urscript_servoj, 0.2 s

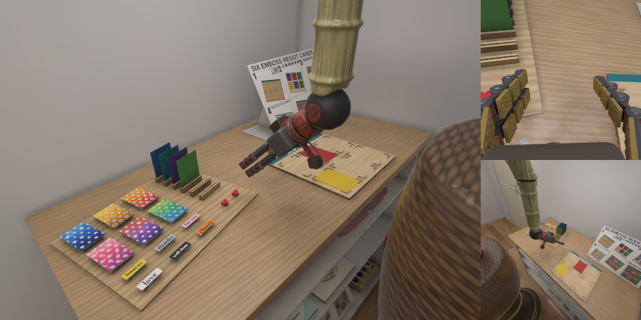R joints 10 16 67 96 0 -45 -12, 567 -94 100, 71 -12 -69, -3 -99 15, 86. Torso joints 412. Base. Camera 118 435 489, 61 -62 -49, -73 -68 -5
servoj([0.1776, 0.2801, 1.1624, 1.6721, -0.0075, -0.7824, -0.2057])
rq_move(89)
set_torso([0.412])
set_base([0.000, 0.000, 0.0000])

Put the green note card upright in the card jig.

servoj([0.1413, 0.3393, 1.2236, 1.5887, -0.0838, -0.9800, -0.1246])
set_base([0.000, 0.000, 0.0002])
